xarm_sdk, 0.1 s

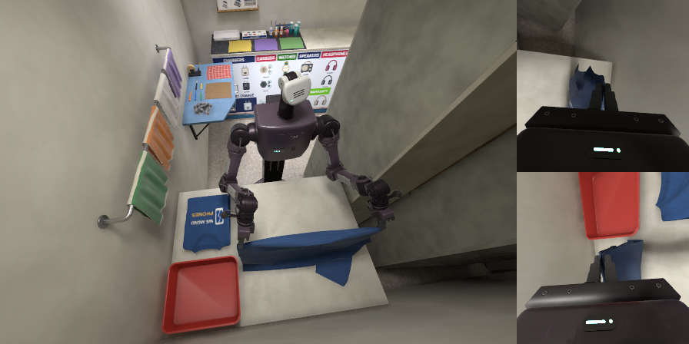R 570 -274 342, 55 -26 -79, -82 0 -57, 7. L 569 371 342, 55 26 -79, 82 0 57, 4. Base. Camera 738 -200 1212, -52 5 -85, 12 99 -2
right.set_servo_cartesian([569.9, -274.0, 341.8, -144.1, -12.0, -98.7])
right.set_gripper_position(51)
left.set_servo_cartesian([569.3, 371.4, 342.0, 144.2, -12.4, 98.6])
left.set_gripper_position(35)
base.move(0.0, 0.0, 0.0)

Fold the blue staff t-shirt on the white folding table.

right.set_servo_cartesian([541.6, -274.0, 316.5, -146.9, -12.9, -98.0])
right.set_gripper_position(13)
left.set_servo_cartesian([541.4, 372.1, 316.5, 146.8, -12.7, 98.1])
left.set_gripper_position(11)
base.move(0.0, 0.1, 0.0)
